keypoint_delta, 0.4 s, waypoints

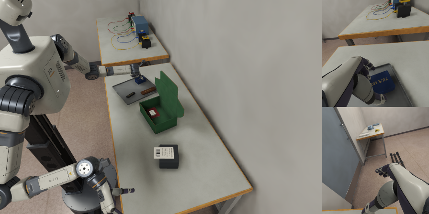R -116 762 250, 77 64 1, 1 0 -100, 96, tips 15 -12 123, 21 106 124, 4 106 125, -13 107 122, -28 104 102. L -191 944 1391, 35 89 28, 63 0 -78, 50, tips 15 -2 124, 15 -91 125, 6 -44 74, -10 -41 66, -21 -39 60. Base. Camera 1807, 0 69 73, 100 0 0

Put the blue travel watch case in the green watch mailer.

R500500500t500500500r500500500 L504526503497500501504500495t500500500i500500500m500500500r500500500l500500500 B500500500
